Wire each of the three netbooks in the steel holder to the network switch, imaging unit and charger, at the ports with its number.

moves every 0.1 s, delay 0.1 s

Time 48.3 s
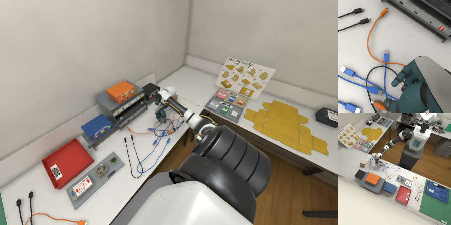C549 R488661371523585453421544542013t515527625i515567625m507543574r490540566l478539560e543612319 E450548

B499477462
B500488480
hold
hold
hold
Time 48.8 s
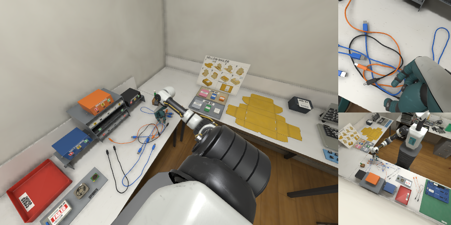C549 R487660370523586454421544542013t515527625i515567625m507543574r490540566l478539560e542612318 E450548

hold
hold
hold
hold
hold
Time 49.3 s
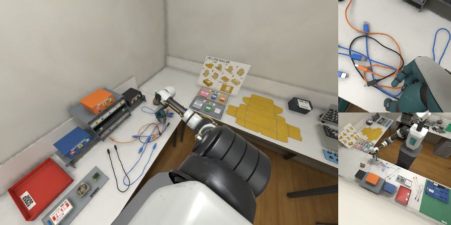C548 R488660371523586454421544542013t515527625i515567625m507543574r490540566l478539560e543612320 E450548

hold
hold
R499500499500497501500
R499501498500494503500
R497502498501490506500
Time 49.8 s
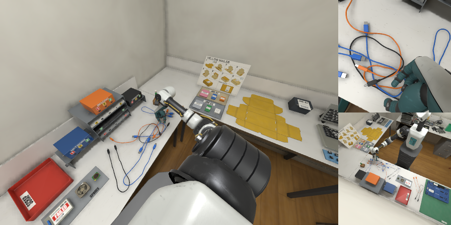C548 R488660371524586454420544541013t515527625i515567625m507543574r490540566l478539560e543612320 E450548

R496503497502486508500
R495503497502484508500
R495502496501484508500
R495501496501485509500
R496502496501485509500
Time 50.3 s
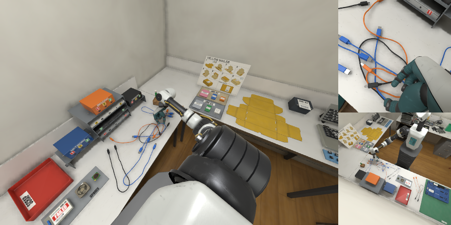C548 R486663371523589461408533522013t515527625i515567625m507543574r490540566l478539560e542612320 E450548

R496503496502485509500
R496503495502484510500
R496504495502485510500
R497503495501485509500
R497503494501485509500
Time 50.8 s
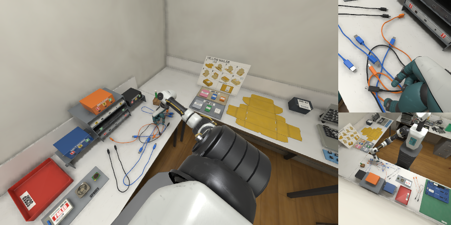C548 R484665369517594470401516496013t515527625i515567625m507543574r490540566l478539560e542612321 E450548

R497502494502485509500
R498502495502488508500
R499502495501491506500
R500504496500494504500
R500506496500496503500
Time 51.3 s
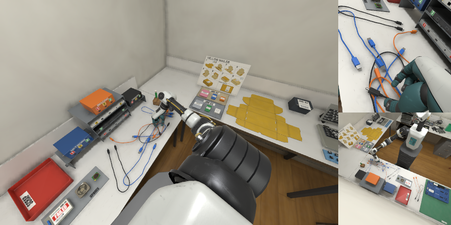C548 R482667367509596475404503474013t515527625i515567625m507543574r490540566l478539560e541612321 E450548

hold
R500501498
hold
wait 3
R501505494500501500500
R501513489500502500500
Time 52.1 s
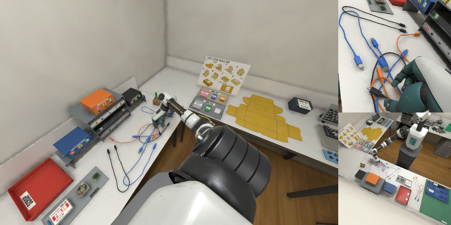C548 R482669366508597475405500470013t515527625i515567625m507543574r490540566l478539560e540612321 E450548

R502518485500503500500
R501517486500503500500
R501514488
R500511491
R500508495
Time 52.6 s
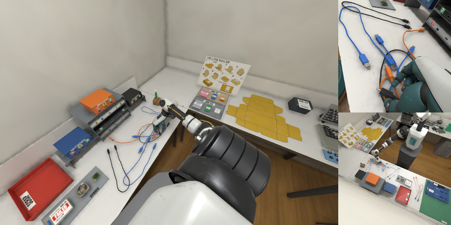C548 R483678361507596475403500474013t515527625i515567625m507543574r490540566l478539560e543616316 E450548

R500506497
hold
hold
hold
Rt500506500i500496501
hold
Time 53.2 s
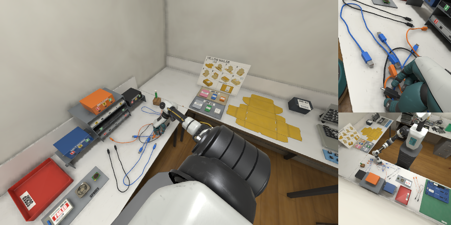C548 R483681360507596475403500474013t515527625i515567625m507543574r490540566l478539560e542617315 E450548

Rt500506500i501495500
Rt500505500i501492500
Rt500505500
Rt500505500i501493500
Rt500504498i501495498
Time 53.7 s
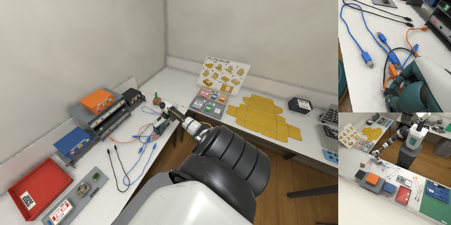C548 R483681360507596475403500474002t515534625i516559627m507543574r490540566l478539560e542617315 E450548

Rt501510496i502490496m500500498r500500498l501500498
Rt501516494i502486494m500500497r500500497
Ri502486494m500500497r500500497l501500497
R500497499t502515495m500500497r500500497
R500494499i502486495m500500497r500500497l501500497
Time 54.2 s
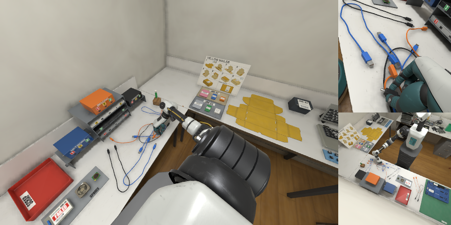C548 R483681360507596475403500474000t515535624i516557625m507543572r490540563l479539558e542617315 E450548

R500494499m500500497r500500497
Rm500500497r500500497l500500498
Rm500500497r500501497l500500498
hold
Rm500500497r500501498l500501498
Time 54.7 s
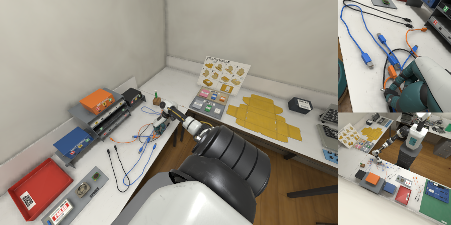C548 R483679360507596475403500474000t515535624i516557626m507544567r490540558l479539554e543616315 E450548

R498495500501501500500t503520493i503482493m500500497
R495490500501502500500t503521492i503481492r499501499
R493487500500505500500m500501498r499501499l500501499
R493488501500510500500
R493491501500515500500
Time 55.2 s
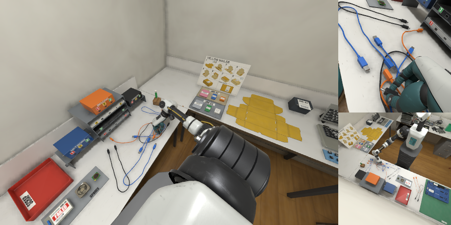C548 R481676360506597475402500479000t515536624i516557626m507544563r490542557l478541552e544616315 E450548

R493493500500516500500r500502499l500501499
R492494500500516500500
R492495501500516500500
R491497501500516501500
R491498501501516501500
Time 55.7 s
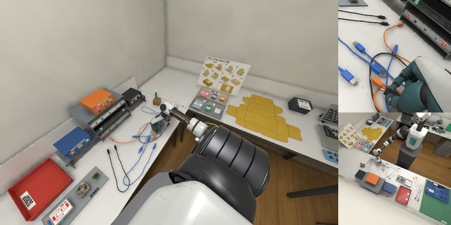C548 R477674361498597474400500507000t515536624i516557626m507545563r490543556l478542551e550616313 E450548

R490498501500516500500
R490498501500516500500
R490499501500516500500
R490500501501516500500
R490500502501516500500
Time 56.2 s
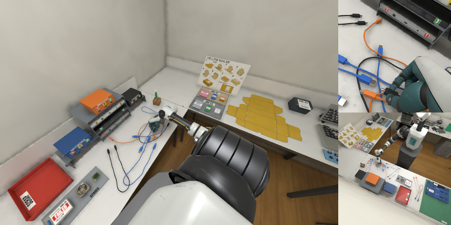C548 R472674362491596475406500535000t515536624i516557626m507545563r490543556l478542551e552618308 E450548

R490500502500516500500
R491501503500516500500
R491501503500516500500
R492502503500516500500
R492502503500516499500
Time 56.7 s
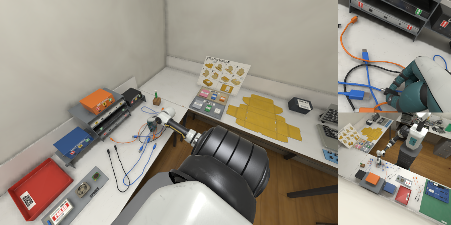C548 R467675364484596479420500560000t515536624i516557626m507545563r490543556l478542551e549623301 E450548

R493504503501516499500
R493504502501516500500
R494505502500516500500
R495506502500516500500
R495507503501514500500
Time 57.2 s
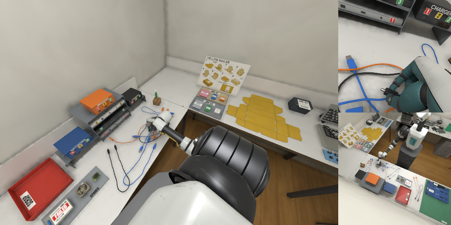C548 R464677366479596484440500580000t515536624i516557626m507545563r490543556l478542551e542628294 E450548

R496508503501510500500
R497507502500506499500
R498507501
R498505500
R499504499
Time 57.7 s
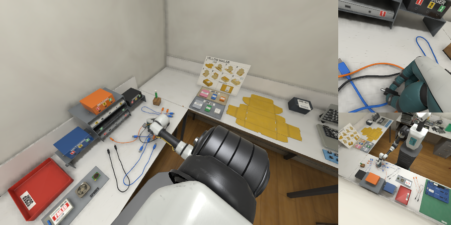C548 R463682368478597487451500587000t515536624i516557626m507545563r490543556l478542551e536630290 E450548

R499503499
hold
hold
hold
Rt502510497i502490497
Rt500499500i500499500
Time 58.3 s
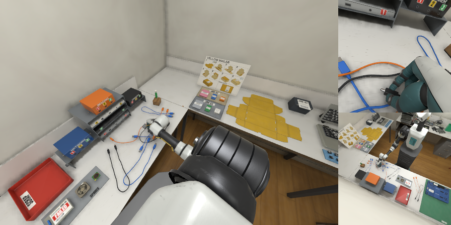C548 R462683368478597487451500587000t515536624i516557626m507545563r490543556l478542551e536631290 E450548

Rt500498500i500502500
Rt500496500i499504500
Rt500492499i499510499m500500502r500499502l500499501
Rt500491500m500497504r500496504l501497503
Ri499506500m500499507r500499505l500499504
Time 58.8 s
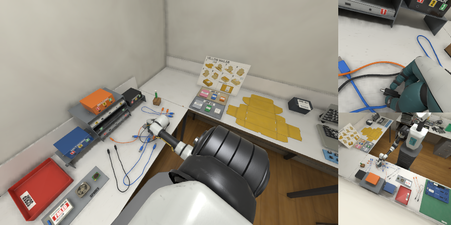C548 R463683368478597487451500587010t515529624i516564625m507544564r490543557l478541551e536631290 E450548

Rt500498500i500501500m499500506r500499503l501499503
Rm499501505r500501504l501499505
Ri500499500m500500505r500500504
R500494499t500501500m500500502l500500504
R500487499m500500502r500500502l500500502
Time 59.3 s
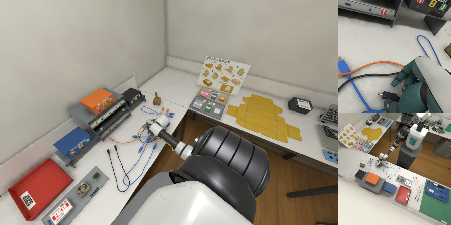C548 R462683368478597487451500587015t515525624i515567625m506543572r490541563l479539558e536631290 E450548

R501482500499498501500t500498500i500502500
R502480502498495502500t500498500r500499501
R505483502495491502500r500499501
R506489502493487503500
R507493502492485504500
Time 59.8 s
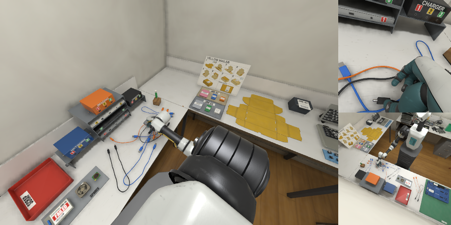C548 R464676368477596482445502584017t515524624i515569625m506543574r490541565l479539559e541628295 E450548

R508494502492485505500
R510493500492486505500
R511492500492486505500
R512491499492485505500
R512490498492486506500
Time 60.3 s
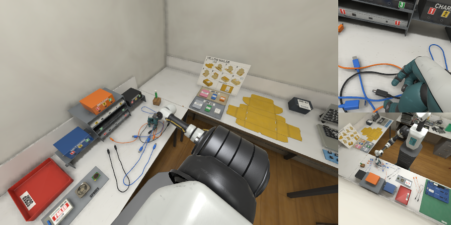C548 R468673368477590463425507566017t515524624i515569625m506543574r490540566l479539559e548620308 E450548

R513490496492486507500
R514492494492487508500
R514495493493488509500
R512500493494491508500
R508504494497494506500
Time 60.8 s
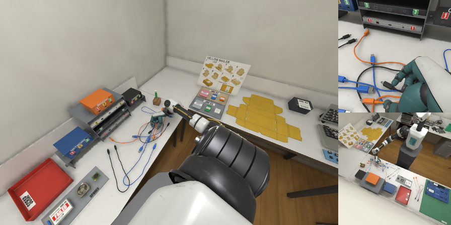C548 R475669365477581447411504545017t515524624i515569625m506543574r490540566l479539559e552612316 E450548

R504507494498497504500
R502506495
R500503497
hold
hold
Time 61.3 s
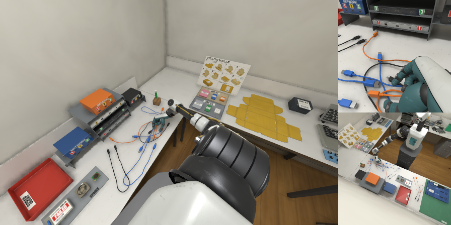C548 R478672363475578442408500540017t515524624i515569625m506543574r490540566l479539559e551612317 E450548

hold
R496504491500496500500
R492509483500492500500
R489512479500491500500
R490512480500492500500
R492511483500495500500
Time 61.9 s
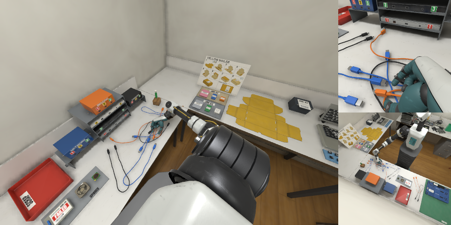C548 R475676358479578440405500532017t515524624i515569625m506543574r490540566l479539559e547615315 E450548

R494510487
R497508492
R499506496
hold
hold
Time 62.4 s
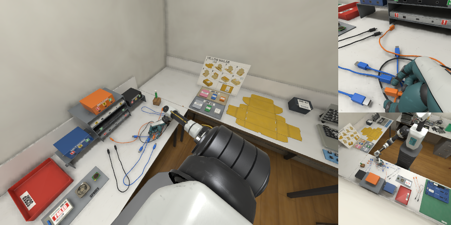C548 R473681353482577439404500528017t515524624i515569625m506543574r490540566l479539559e544618312 E450548

R499499499
Rt500504500i500495500
hold
R500498499t500504500i500495500
Rt500503500i500495500
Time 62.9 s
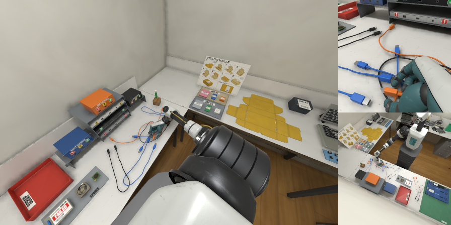C548 R473682353482577439404500528013t515527624i515566625m506543574r490540566l479539559e543618312 E450548

Rt500503500i500495500
Rt500503500i500495500
Rt500503500i501495500
Rt500503500i501495500
Rt500504500i501494500
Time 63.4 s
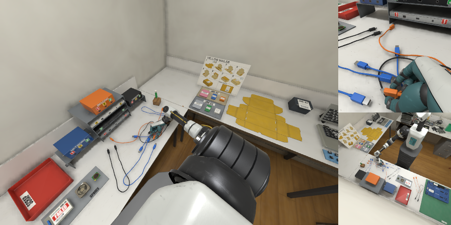C548 R473682353482577439404500528005t515531624i516558626m506543574r490540566l479539559e543618312 E450548

Rt500498500i501494500
Rt500501500i500497499
Rt500508498i501492497m500500499r500500499l500500499
Rt501515496i502488495m500500497r500500497l501500497
Rt501516495i502485494
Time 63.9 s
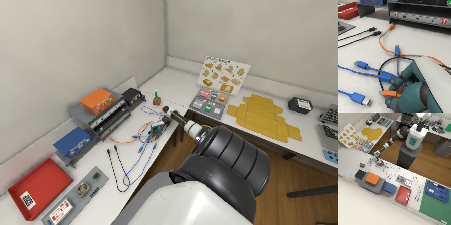C548 R473682353482577439404500528001t515532624i517553626m506543574r490540566l478539559e543618312 E450548

R500497499m500500497r500500497l501501497
R500494499m500500497r500500497l501501497
R500493499m500500497
Rm500500497r500500497l500500498
hold
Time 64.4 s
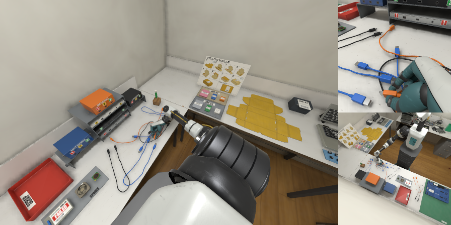C548 R473680353482578439404500528000t515533624i516553626m506543568r490540560l479540554e545618312 E450548

Rm500500497r500501497l500500498
hold
R499496499t503522492i504479490m500501497l500501499
R500492500500499499500t503526490i505474487r499501499l500501499
R502482501499499499500l500501499
R504470503497499499500t503527489m500501499r500501499l500501499
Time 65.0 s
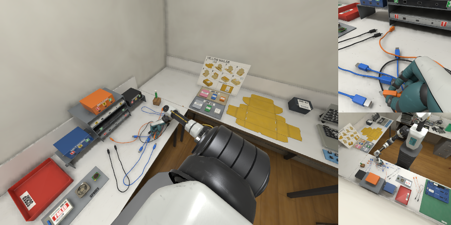C548 R473679353483577439404500528000t515534624i517553625m506544564r490541557l478541552e545617313 E450548

R506462504496499499500i505474487r500501499
R505459505496499499500
R504459505496498499500
R502459506496498499500
R501459506496499499500
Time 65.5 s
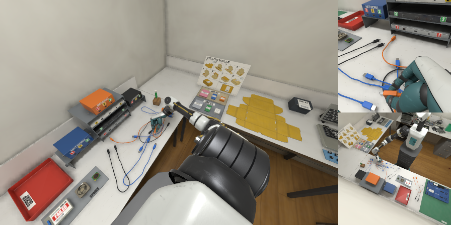C548 R476661355485574435403503526000t513534624i516553626m506545563r490542556l478541551e552610318 E450548

R500459505496499499500
R499460505496499499500
R498459505497499499500
R498459505497500499500
R498458505497500499500
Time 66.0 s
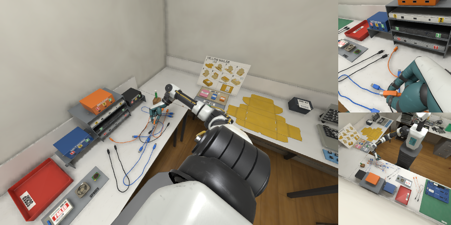C548 R476641358488570430403507523000t513534624i516553626m506545563r490542556l478541551e555601325 E450548

R498459504497500499500
R497459502497499500500
R497459501497500500500
R498459501498500500500
R498459501498500500500
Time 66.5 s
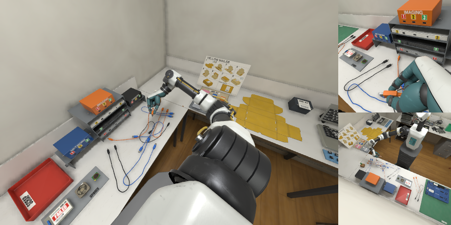C548 R475621360489567426403509523000t513534624i516553626m506545563r490542556l478541551e556592331 E450548

R497459500498500500500
R496458500497500500500
R496459499
R497459499498500500500
R497459499498501500500
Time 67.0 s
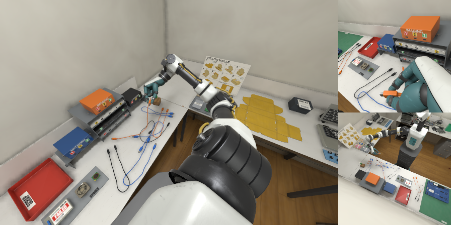C548 R474600361489564424403510522000t513534624i516553626m506545563r490542556l478541551e556585335 E450548

R496459499498501501500
R496459498498501501500
R495459498499501502500
R495458497499501502500
R495459497499501502500
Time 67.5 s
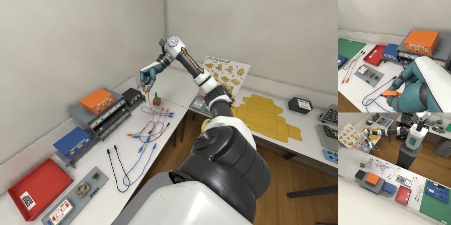C548 R472580361487562422403509524000t513534624i516553626m506545563r490542556l478541551e552579339 E450548

R495460497498501502500
R495459497498502502500
R495459496499502502500
R495458495499501502500
R494459495499501502500
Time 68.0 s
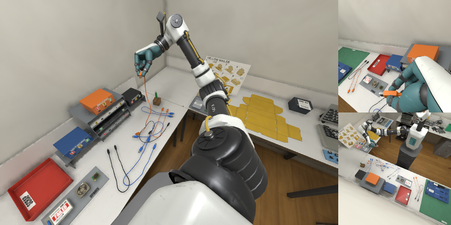C548 R470559360483560422404507526000t513534624i516553626m506545563r490542556l478541551e546575343 E450548

R494460495499501503500
R494460495499502503500
R495462494
R496468494500501502500
R497476495
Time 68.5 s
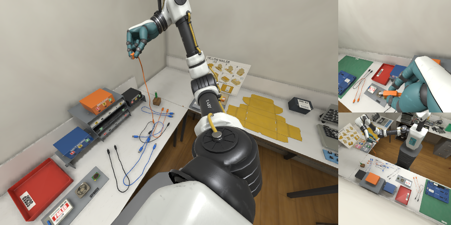C548 R466538358478557421404503528000t513534624i516553626m506545563r490542556l478541551e533568347 E450548

R498483497500501502500
R499488497
hold
hold
Rt506527489
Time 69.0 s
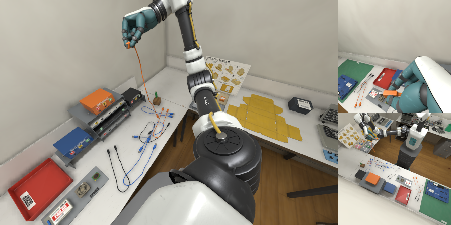C548 R466532357476557421404501529000t513534624i516553626m506545563r490542556l478541551e531567347 E450548

hold
hold
hold
R500498497
hold
